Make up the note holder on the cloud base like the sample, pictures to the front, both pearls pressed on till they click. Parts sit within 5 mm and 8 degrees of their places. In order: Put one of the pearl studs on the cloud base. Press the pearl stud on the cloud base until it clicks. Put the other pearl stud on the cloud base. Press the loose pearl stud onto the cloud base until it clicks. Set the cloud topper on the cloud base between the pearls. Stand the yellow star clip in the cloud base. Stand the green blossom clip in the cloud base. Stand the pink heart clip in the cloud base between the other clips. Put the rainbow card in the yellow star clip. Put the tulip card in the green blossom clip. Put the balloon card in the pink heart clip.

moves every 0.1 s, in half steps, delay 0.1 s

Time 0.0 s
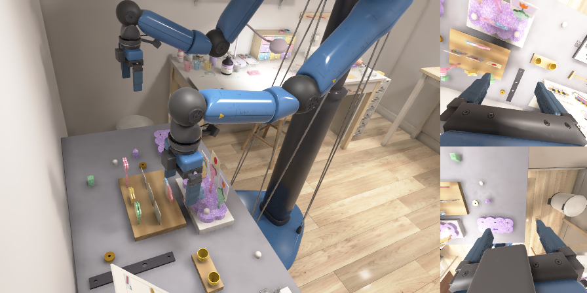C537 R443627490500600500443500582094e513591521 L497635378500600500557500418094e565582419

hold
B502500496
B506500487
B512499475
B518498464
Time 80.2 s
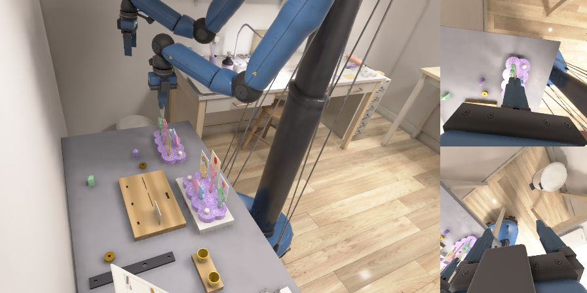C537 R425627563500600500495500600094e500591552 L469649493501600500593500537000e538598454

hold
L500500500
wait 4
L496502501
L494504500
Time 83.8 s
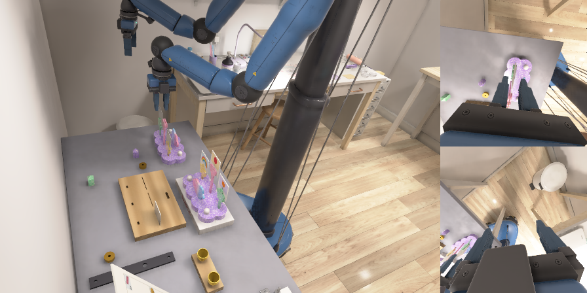C537 R424627563500600500495500600094e500591552 L468649492500600500593500537024e538598453

L515482404
L515498393500498500500
L515504393
L516510395498498501500
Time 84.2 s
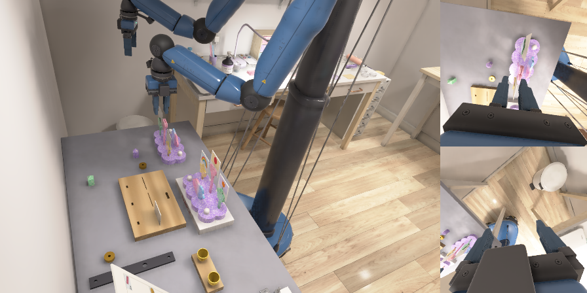C537 R425627563500600500495500600094e500591552 L471643472500600501593500538024e545601446

L516514395497496499500
L514516395
L514518394498498501500
L514522394
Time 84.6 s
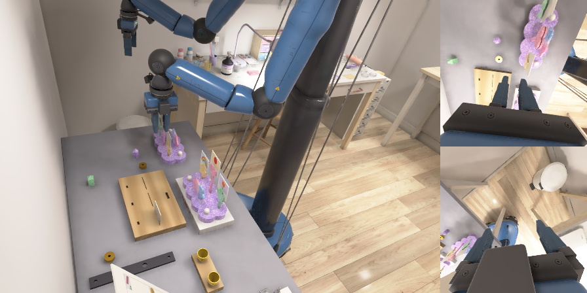C537 R425627563500600500495500600094e500591552 L474646449500600500592499540024e552603440

L514524395500498500500
L514528395
L515530397497498499500
L515532397497496499500
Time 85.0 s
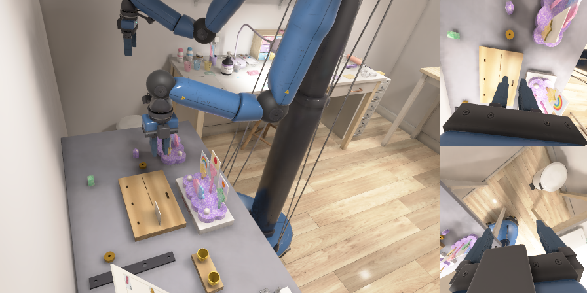C537 R425627563500600500495500600094e500591552 L477651425500600501591500541024e556603438

L514536400
L512540401
L512544402
L511550422
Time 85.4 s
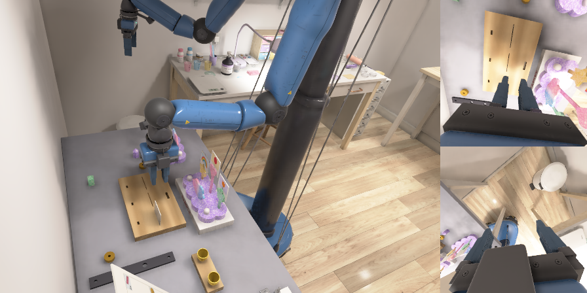C537 R425627563500600500495500600094e500591552 L480659403501600501590499543024e553603434

L505556447
L501554472
L501546491
L500528500
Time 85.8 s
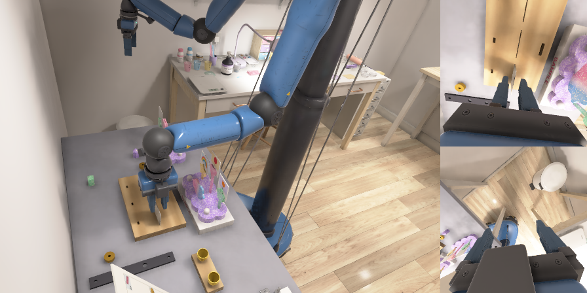C537 R425627563500600500495500600094e500591552 L482671390501600501590499543024e550602431

hold
L500500500
L500500500
hold
hold
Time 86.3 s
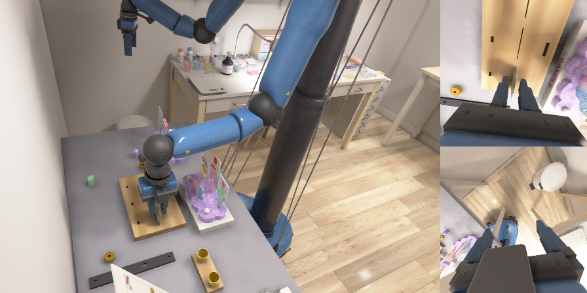C537 R425627563500600500495500600094e500591552 L482675390501600500591499543024e550602430

L500500500500498500476
hold
hold
hold
hold
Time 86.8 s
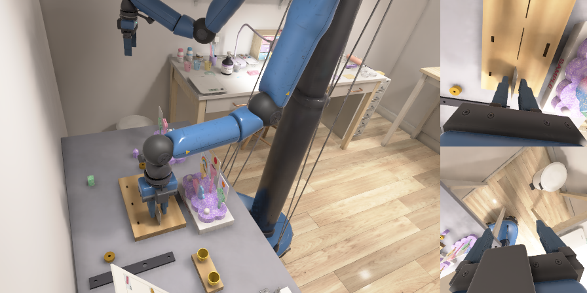C537 R425627563500600500495500600094e500591552 L482675390501600500590499543022e549602430

hold
hold
L501486502
L501468502
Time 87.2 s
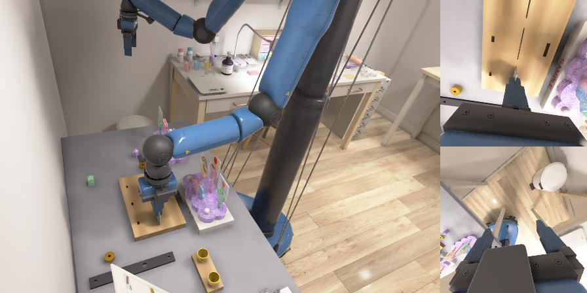C537 R424627563500600500495500600094e500591552 L482675390500600500590500543000e549602430

L504448511
L505434528
L500436549500502500500
L495448570
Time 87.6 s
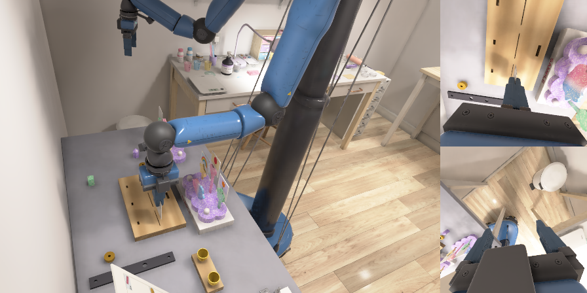C537 R424627563500600500495500600094e500591552 L482664393500600500590500543000e552602432

L490458580500502500500
L487466583
L484470582500502500500
L482470583502502499500
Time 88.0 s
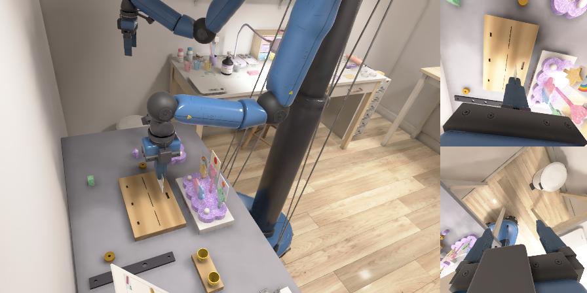C537 R425627563500600500495500600094e500591552 L480654410500600499591500542000e556603436

L482470589502502499500
L481470598503502501500
L481472604501504502500
L481474604
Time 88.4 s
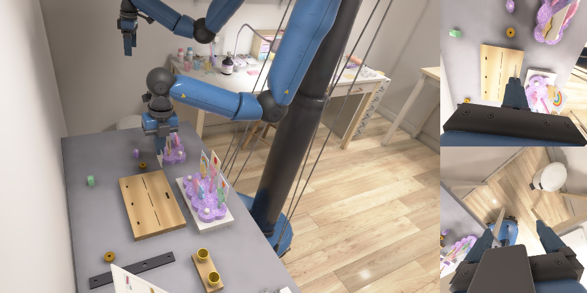C537 R425627563500600500495500600094e500591552 L477648430500600500592500540000e555603438

L486474605502502499500
L488476606502502499500
L493482606502502499500
L498486604502502499500
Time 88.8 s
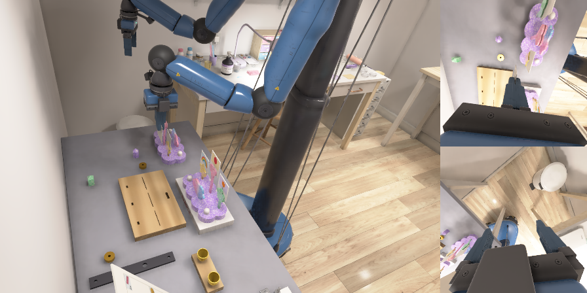C537 R425627563500600500495500600094e500591552 L474642453500600499592500538000e550602441

L505492594
L507498580
L507504557
L507506532
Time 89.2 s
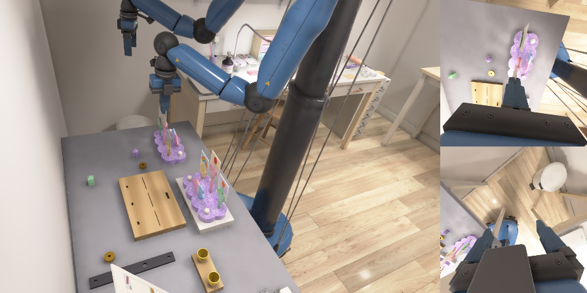C537 R425627563500600500495500600094e500591552 L474640474500600499593500537000e546601446

L505506513
L501502504500502500500
L500500500
hold
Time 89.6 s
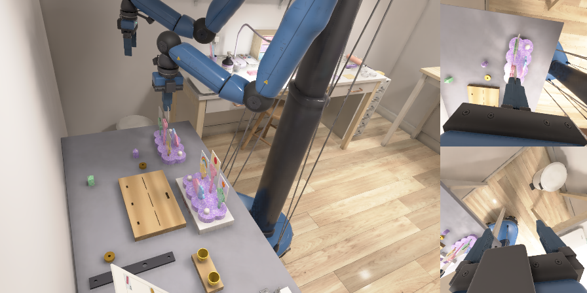C537 R425627563500600500495500600094e500591552 L475641478500600499593500537000e546601447

hold
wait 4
L499500498
L497500497503500501500
L495502498
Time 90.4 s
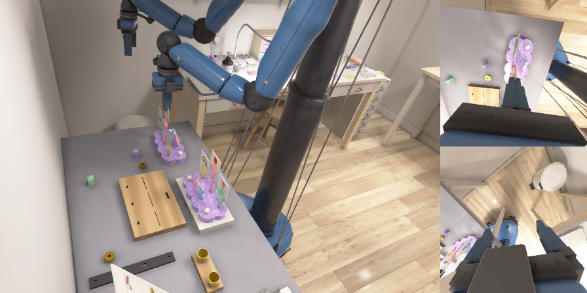C537 R425627563500600500495500600094e500591552 L475641478500600499593500537000e546601447

L497506499
L497510499
L500510500
L500510500
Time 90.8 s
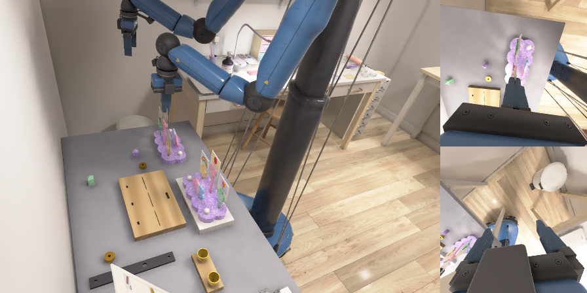C537 R425627563500600500495500600094e500591552 L474643478500600501593500537000e546601447

L500510500
L500508500
L500508500
L500508500
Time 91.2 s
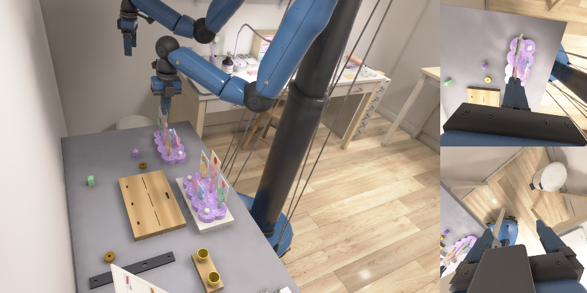C537 R425627563500600500495500600094e500591552 L474645478500600501593500537000e547601447

L500508500
L500508500
L500508500
L500506500
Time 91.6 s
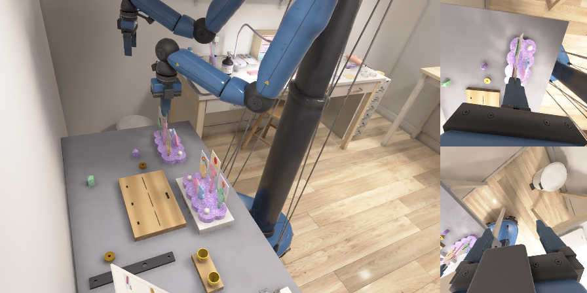C537 R425627563500600500495500600094e500591552 L474647478500600501593500537000e547601447

L502504499
hold
hold
L500500500500500500530
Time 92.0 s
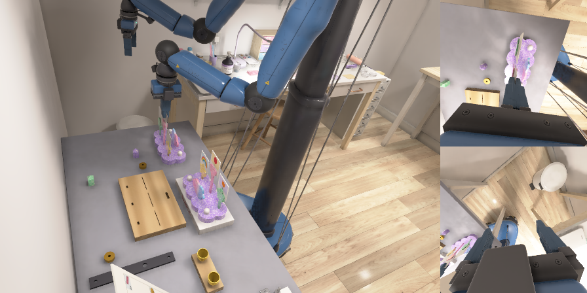C537 R425627563500600500495500600094e500591552 L474648478500600501593500537000e547601447

hold
hold
hold
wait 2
L500498500
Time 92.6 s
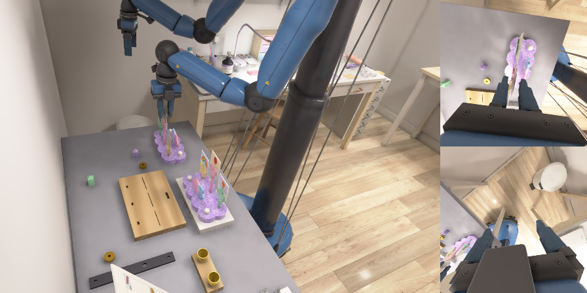C537 R425627563500600500495500600094e500591552 L474648478500600500593500537030e547601447

L500484500
L500464500
L516452509
L537450521
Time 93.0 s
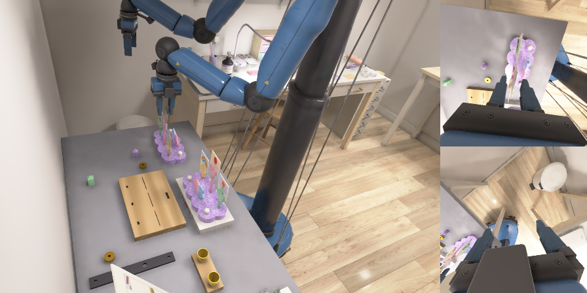C537 R425627563500600500495500600094e500591552 L474644478500600501593500537030e547601447

L556470540
L570496556
L580506553
L585504536
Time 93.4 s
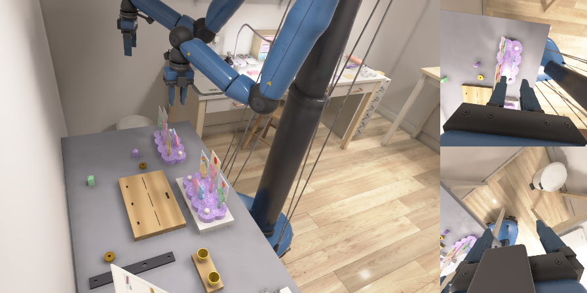C537 R424627563500600500495500600094e500591552 L485638486499600500593500537030e552602447

L572500513
L552498492
L530500488
hold
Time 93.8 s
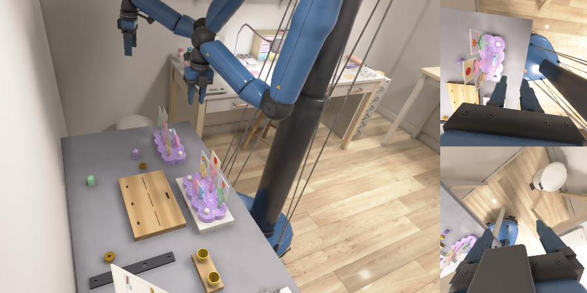C537 R425627563500600500495500600094e500591552 L501638490499600500593501537030e561603442

hold
hold
hold
hold
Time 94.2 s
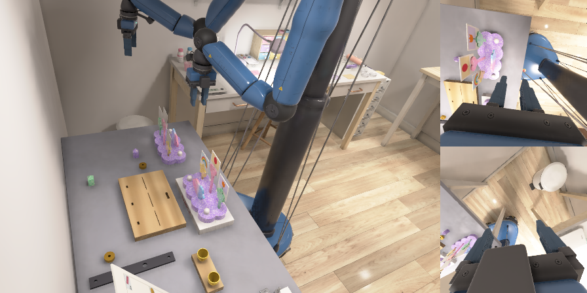C537 R424627563500600500495500600094e500591552 L502638489500600501593500537030e562603441

hold
hold
hold
hold
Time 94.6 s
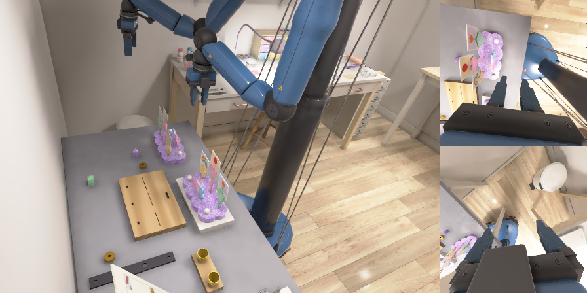C537 R425627563500600500495500600094e500591552 L502638489500600501593500537030e562603441

L500498500
hold
hold
hold
hold
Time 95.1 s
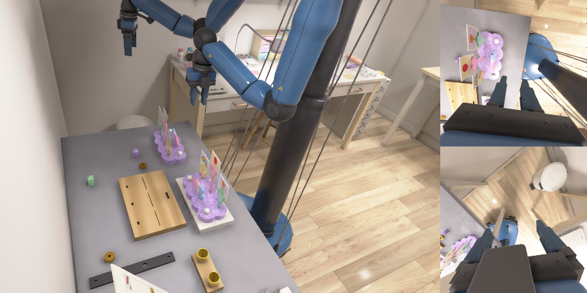C537 R425627563500600500495500600094e500591552 L502638489500600501593500537030e562603441

hold
hold
hold
hold
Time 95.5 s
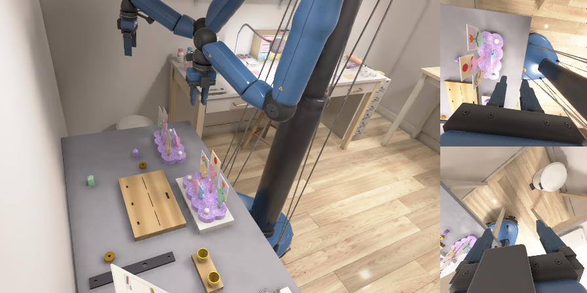C537 R425627563500600500495500600094e500591552 L502638489500600501593500537030e562603441

done
